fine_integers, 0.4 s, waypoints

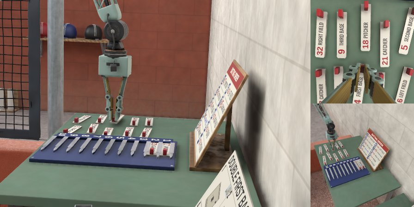R 713 -65 48, 0 0 -100, -100 8 0, 11. Camera 1005 -2039 489, -6 98 -19, 100 7 4
71284,-6518,4837,21275,-23110,-4,1069

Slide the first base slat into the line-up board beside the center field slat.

72181,-10077,8621,21264,-23107,-41,0
